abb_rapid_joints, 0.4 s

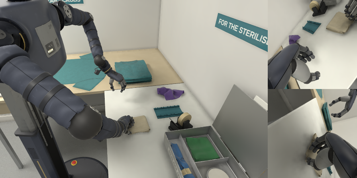R joints 59 19 -127 78 -100 -11 124, 415 30 866, 44 27 -86, -32 94 13, 21, tips 14 29 124, 21 65 125, 4 65 126, -13 66 122, -28 68 109. L joints 15 76 -78 123 -14 -41 90, 317 301 952, 1 0 -100, -99 15 -1, 41, tips 16 -19 124, 21 -75 125, 3 -75 125, -13 -76 121, -27 -78 109. Torso joints 937. Base. Camera 496 -663 1611, -6 83 -56, 100 6 -1
T_ROB_R: MoveAbsJ [58.6,19.0,-126.8,78.0,-100.2,-10.9,123.8], vmax, fine, tool0;
T_ROB_R: g_MoveTo 21.2;
T_ROB_R: Set_thumb [13.6,29.2,124.0];
T_ROB_R: Set_index [20.7,65.4,125.3];
T_ROB_R: Set_middle [4.1,65.4,125.6];
T_ROB_R: Set_ring [-12.9,65.7,121.8];
T_ROB_R: Set_little [-27.6,67.6,109.3];
T_ROB_L: MoveAbsJ [15.5,76.3,-77.6,122.7,-14.1,-40.9,89.9], vmax, fine, tool0;
T_ROB_L: g_MoveTo 41.3;
T_ROB_L: Set_thumb [15.5,-18.6,124.3];
T_ROB_L: Set_index [20.9,-74.9,125.2];
T_ROB_L: Set_middle [3.4,-74.9,125.3];
T_ROB_L: Set_ring [-13.0,-76.1,121.2];
T_ROB_L: Set_little [-27.3,-77.9,108.8];
Set_torso [936.5];
Set_base [0.0,0.0,0.0];

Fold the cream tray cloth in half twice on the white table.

T_ROB_R: MoveAbsJ [59.1,18.5,-128.0,77.4,-101.0,-11.8,125.6], vmax, fine, tool0;
T_ROB_R: g_MoveTo 7.9;
T_ROB_R: Set_thumb [15.3,39.4,122.3];
T_ROB_R: Set_index [20.6,58.6,124.4];
T_ROB_R: Set_middle [4.1,60.1,124.5];
T_ROB_R: Set_ring [-13.0,57.6,121.9];
T_ROB_R: Set_little [-27.7,59.3,109.3];
T_ROB_L: MoveAbsJ [15.5,76.3,-77.6,122.7,-14.0,-40.9,89.9], vmax, fine, tool0;
T_ROB_L: g_MoveTo 41.5;
T_ROB_L: Set_thumb [15.8,-18.0,124.5];
T_ROB_L: Set_index [20.9,-75.1,125.6];
T_ROB_L: Set_middle [3.4,-74.8,125.3];
T_ROB_L: Set_little [-27.2,-78.0,108.8];
Set_base [0.1,0.0,0.0];
